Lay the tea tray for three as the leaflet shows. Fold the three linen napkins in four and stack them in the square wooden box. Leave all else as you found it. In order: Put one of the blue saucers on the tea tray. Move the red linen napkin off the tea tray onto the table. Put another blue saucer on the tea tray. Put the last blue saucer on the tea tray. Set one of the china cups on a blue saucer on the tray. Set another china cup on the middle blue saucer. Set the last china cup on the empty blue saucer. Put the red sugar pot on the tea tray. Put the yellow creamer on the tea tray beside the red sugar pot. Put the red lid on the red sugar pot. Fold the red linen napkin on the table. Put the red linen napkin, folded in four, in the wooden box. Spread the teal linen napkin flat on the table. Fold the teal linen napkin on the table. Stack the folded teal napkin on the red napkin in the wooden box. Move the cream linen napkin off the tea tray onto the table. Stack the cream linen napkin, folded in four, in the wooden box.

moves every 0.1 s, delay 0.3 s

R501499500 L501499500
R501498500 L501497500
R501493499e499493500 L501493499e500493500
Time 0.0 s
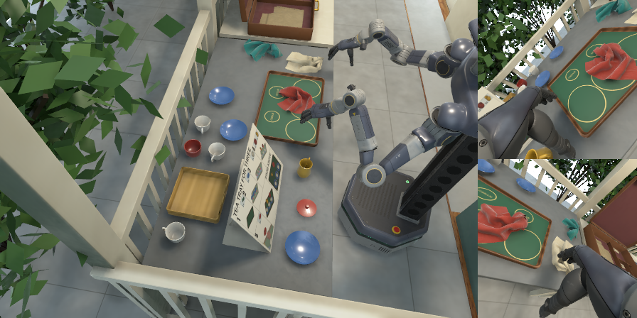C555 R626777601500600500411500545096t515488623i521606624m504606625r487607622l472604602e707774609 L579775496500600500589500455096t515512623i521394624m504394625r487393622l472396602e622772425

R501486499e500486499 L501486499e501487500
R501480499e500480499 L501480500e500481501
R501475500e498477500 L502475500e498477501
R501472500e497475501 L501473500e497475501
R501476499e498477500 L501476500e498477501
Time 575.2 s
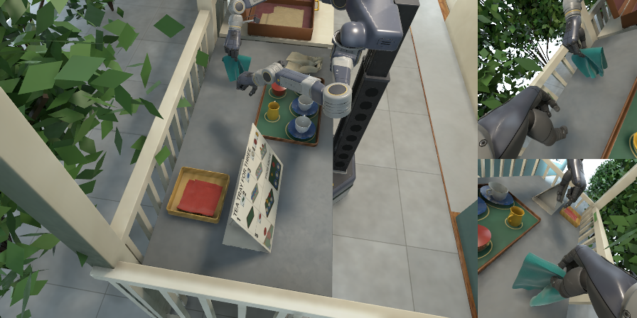C555 R490769598500600500482500402000t516540623i517556624m507545563r490543556l478542551e555707667 L502760530490599510574514434019t515477624i515429626m506456574r490460566l479461559e575694448

B500500498
B502503487
B504507470
B506510454
B508512444
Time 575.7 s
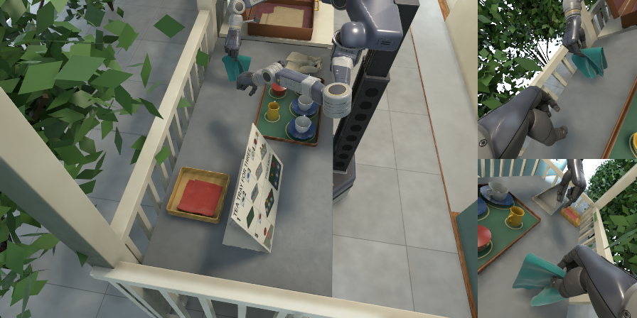C555 R491769600500600500481500402000t516540623i517556624m507545563r490543556l478542551e556707668 L502760531490599510573514433019t515477624i515429626m506456574r490460566l479461559e572694449

B508514440
B507513444
B506510455
B504506471
B502502488
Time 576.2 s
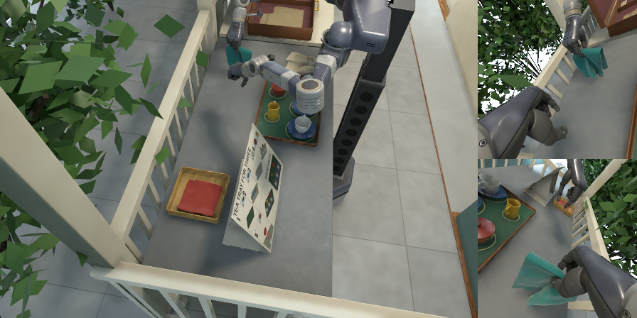C555 R494770619500600500463500407000t516540623i517556624m507545563r490543556l478542551e573707674 L492760550492599512559514421019t515477624i515429626m506456574r490460566l479461559e544694456

hold
hold
hold
hold
hold
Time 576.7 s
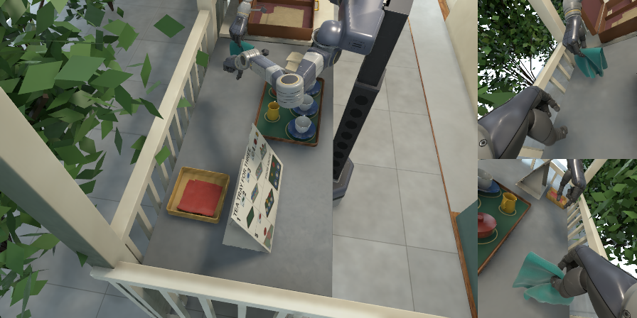C555 R496769627500600499457499410000t516540623i517556624m507545563r490543556l478542551e577707676 L489760558493599512553514416019t515477624i515429626m506456574r490460566l479461559e537694460

hold
hold
hold
hold
hold
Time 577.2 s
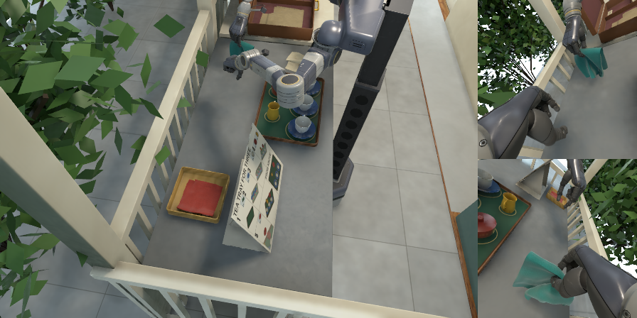C555 R496769627500600500457500410000t516540623i517556624m507545563r490543556l478542551e577707676 L489760558493599512553514417019t515477624i515429626m506456574r490460566l479461559e537694460

hold
hold
hold
hold
hold
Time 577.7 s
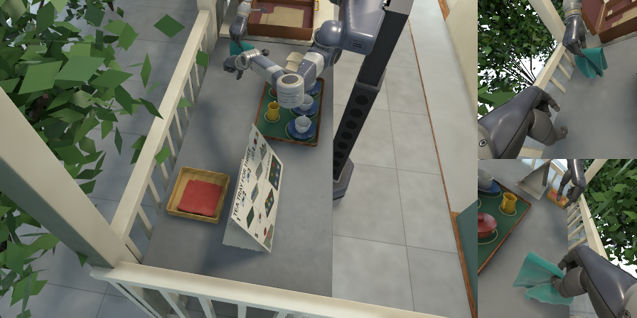C555 R496769627500600500457500410000t516540623i517556624m507545563r490543556l478542551e577707676 L489760558493599512553514417019t515477624i515429626m506456574r490460566l479461559e537694460

hold
R502499499500498500500 L498499504500501498500
R502498497500495500500 L495498508500503496500t500501500i499498500
R502498495500492500500 L490497514501505493500
R503498493500489500500 L485496520501507491500t500503500i500498500
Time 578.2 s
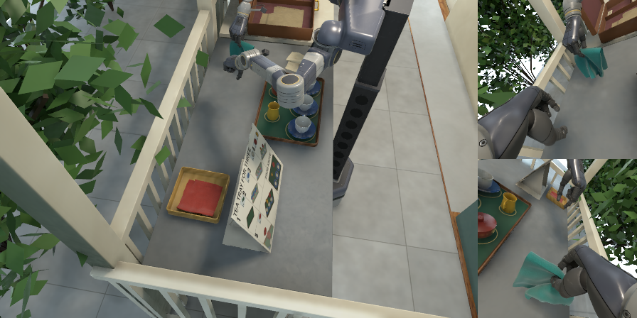C555 R496769627500600500457500410000t516540623i517556624m507545563r490543556l478542551e577707676 L489760558493599512553514416019t515477624i515429626m506456574r490460566l479461559e536694460

R504498492500487500500 L483495524501508489500t500502500
R504497492500487500500 L483494526502509488500t500503500i500498500e468514530
R504497491500486500500 L483494526502509488500
R504497491500486500500 L483494526502509488500t501502500i500497500
R504497491500486500500e488498487 L483495526501508488500i500498500
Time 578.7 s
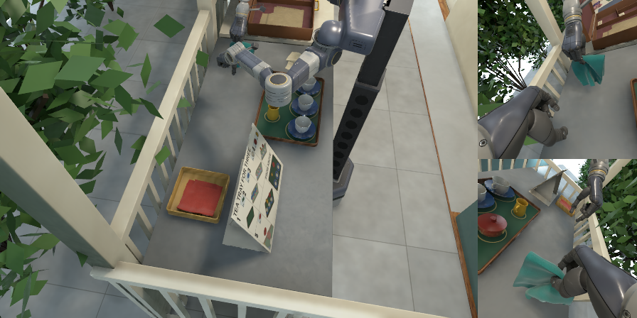C555 R497768623500600500475500403000t516540623i517556624m507545563r490543556l478542551e573708672 L482758568511598513544507411023t515479624i515427626m506456574r490460566l479461559e523701471

R504497492500487500500e488498487 L484495526501508489500t500502500i500498500
R503497493500490500500e490498489 L488496526501507491500
R503498495500492500500 L492498526501506493500t500502500i500499500
R503499496500494500500 L496499526501505495500
R502499497500497500500 L499500526501504497500i500499500
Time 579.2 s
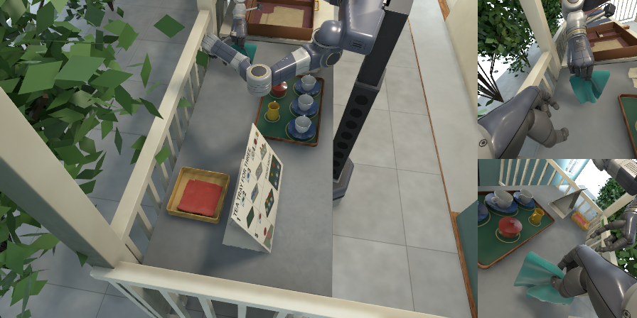C555 R498767618500600500500500400000t516540623i517556624m507545563r490543556l478542551e567708666 L474755582536593512530501404027t515482624i515424626m506456574r490460566l479461559e509707493

R502499498500498500500 L500501526501503498500t500501500
R502499498500498500500 L501501526501503498500t500502500i500498500e493501532
R502499497500498500500 L501501525500504498500e495498533
R502500497500498500500 L500500525500504498500
R502499498500498500500 L500500524501503498500
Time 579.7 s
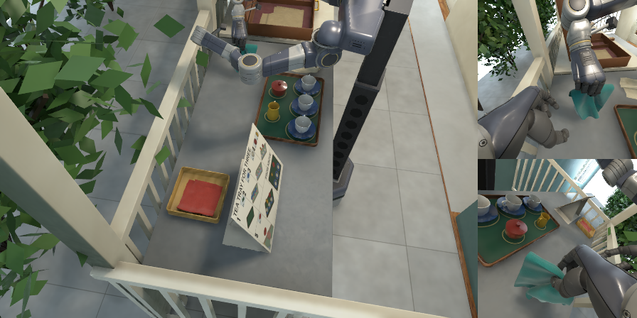C555 R499767616500600500509500400000t516540623i517556624m507545563r490543556l478542551e565708664 L472755598545589510520500402030t515484624i515422626m506456574r490460566l479461559e505709510

R502499498500498500500 L501501522501503498500
R502499498500498501500 L501501516
L502499510500501499500
L502499504
hold
